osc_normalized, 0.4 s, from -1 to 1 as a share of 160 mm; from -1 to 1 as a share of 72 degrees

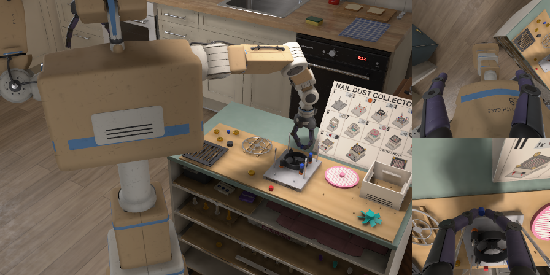R 206 -687 54, 0 0 -100, -80 -60 0, 9, tips 0 -12 146, 0 13 147. L 275 72 558, 0 0 -100, 0 -100 0, 126, tips 0 75 146, 0 -74 147. Base. Camera -1210 20 1148, 81 -18 -56, -23 -97 -2

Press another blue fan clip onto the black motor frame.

[-0.005, 0.007, 0.431, 0.000, 0.000, 0.000, 1.00, 0.000, 0.000, 0.000, 0.000, 0.000, 0.000, 0.000, 0.000, 0.000, 0.000, 0.000, 0.000, -1.00, 0.000, 0.000, 0.000, 0.000, 0.000, 0.000, 0.000, 0.000, 0.000]
